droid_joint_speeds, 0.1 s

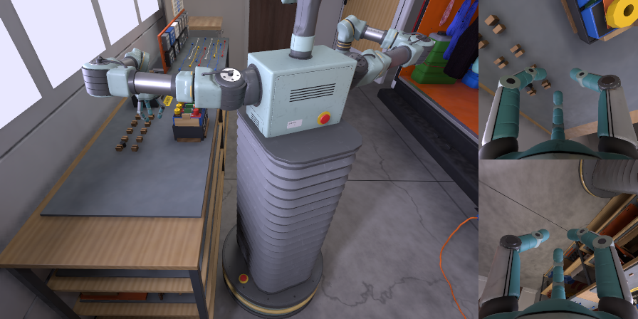R joints 117 85 -105 125 -123 121 108, 328 -421 232, 0 0 -100, 33 94 0, 34, tips 0 -25 146, 22 12 147, -22 12 147. L joints 108 73 -115 104 -116 97 -112, 425 451 154, -1 0 -100, -36 -93 1, 44, tips 0 30 147, 26 -15 147, -26 -15 147. Torso joints 381. Base. Camera -640 439 729, 72 -27 -64, -35 -94 1

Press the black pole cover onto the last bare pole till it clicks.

[0.00, 0.00, 0.00, 0.00, 0.00, 0.00, 0.00, 0.76, 0.000, 0.000, 0.000, 0.000, 0.000, 0.000, 0.000, 0.000, 0.000, -0.38, 0.04, 0.12, -0.82, 0.25, -0.33, 0.67, 0.69, 0.000, 0.000, 0.000, 0.000, 0.000, 0.000, 0.000, 0.000, 0.000, 0.000, 0.000, 0.000, 0.00]
